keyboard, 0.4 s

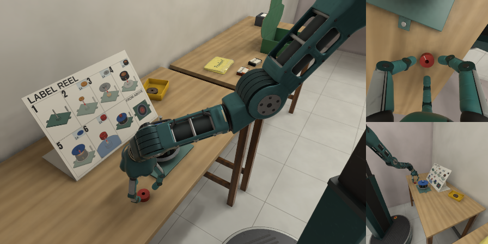R -116 642 499, 1 100 0, 70 -1 -71, 54, tips 0 -35 152, 31 18 153, -31 18 153. Base. Camera 687, 0 62 79, 100 -1 0

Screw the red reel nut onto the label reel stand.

> f4 s1 q1 x1
